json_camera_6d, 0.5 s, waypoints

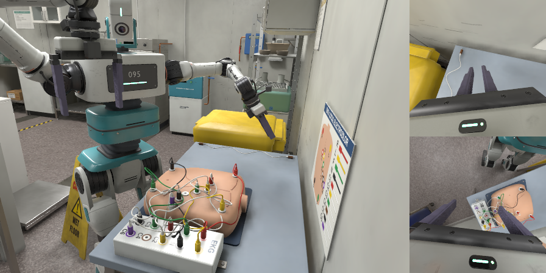R -287 -78 676, -3 94 34, 74 -21 65, 128. L 295 -9 1174, 52 79 34, 10 34 -94, 25. Base. Camera 538, 3 -94 -34
{"right": {"position": [-0.287, -0.078, 0.676], "rotation": [-0.677, -0.270, 0.685, 0.735, -0.207, 0.646], "gripper": 0.128}, "left": {"position": [0.295, -0.009, 1.174], "rotation": [0.849, -0.519, -0.098, 0.098, 0.337, -0.936], "gripper": 0.025}, "base": [0.000, 0.000, 0.000]}

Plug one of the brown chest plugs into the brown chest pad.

{"right": {"position": [-0.288, -0.078, 0.676], "rotation": [-0.677, -0.269, 0.685, 0.735, -0.205, 0.646], "gripper": 0.128}, "left": {"position": [0.371, 0.021, 1.304], "rotation": [0.614, -0.666, -0.424, -0.288, 0.312, -0.906], "gripper": 0.025}, "base": [0.000, 0.000, 0.000]}
